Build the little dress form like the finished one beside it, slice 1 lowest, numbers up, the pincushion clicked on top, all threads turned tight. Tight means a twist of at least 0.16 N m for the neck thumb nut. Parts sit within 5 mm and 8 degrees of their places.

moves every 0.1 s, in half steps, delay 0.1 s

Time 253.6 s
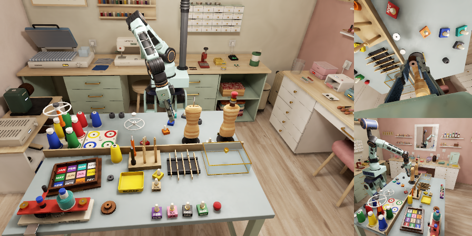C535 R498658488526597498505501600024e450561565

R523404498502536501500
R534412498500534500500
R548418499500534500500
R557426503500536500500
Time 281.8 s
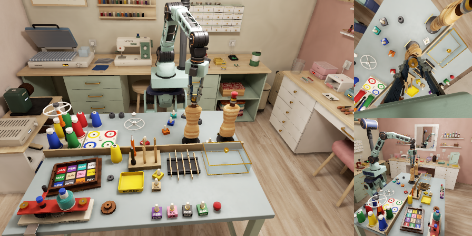C535 R527631488500600500584500446028e500548571

R499502497501606503500
R498502499500606500500
R498502499500606500500
R498502499502606501500
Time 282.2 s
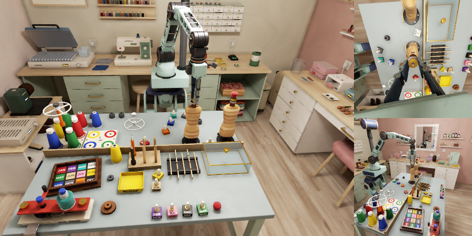C535 R527632488500600500519500402028e504548572

R498502499502606501500
R498502499501606503500
R500502500501604503500
R500502500500606500500
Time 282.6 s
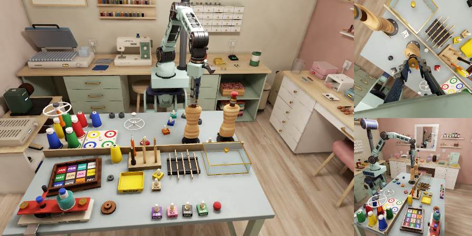C535 R527632488500600500443500418028e508548573

R500502500500598500500
R500502500500562500500
R500502500500522500500
hold
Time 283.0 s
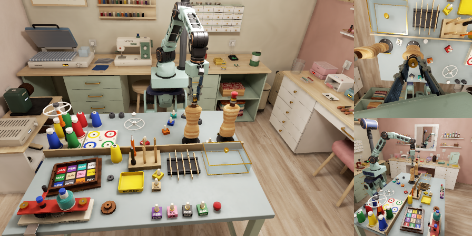C535 R527632488500600500408500461028e511548574

hold
R500502500500500500510
R500502500500500500508
hold
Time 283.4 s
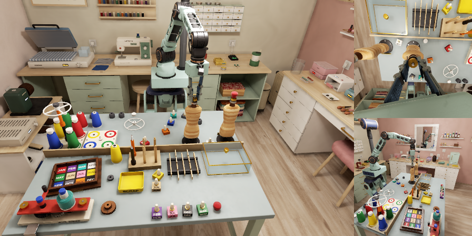C535 R527632488500600500407500462030e511548574

hold
R500500500500496500500
R500502500500482500500
R500504500500464500500
